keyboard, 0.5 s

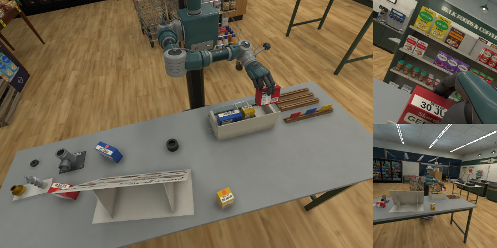R 297 563 605, 31 82 -48, 11 -54 -84, 41, tips 15 19 124, 23 74 125, 6 74 125, -10 43 56, -22 42 51. Base. Camera 1603, -9 78 62, 99 11 0

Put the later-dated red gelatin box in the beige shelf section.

> d1 f9 w3 x15
